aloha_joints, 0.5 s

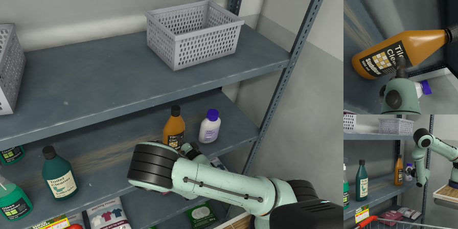R joints -65 64 -31 141 40 -86 135, 709 58 1037, 100 6 0, 1 -20 98, 0. Camera 118 427 1810, 63 -36 -69, -45 -89 5
[-1.138, 1.110, -0.549, 2.462, 0.705, -1.500, 2.364, 0.00]

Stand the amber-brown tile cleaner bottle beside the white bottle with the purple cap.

[-1.138, 1.111, -0.546, 2.461, 0.704, -1.499, 2.363, 1.00]
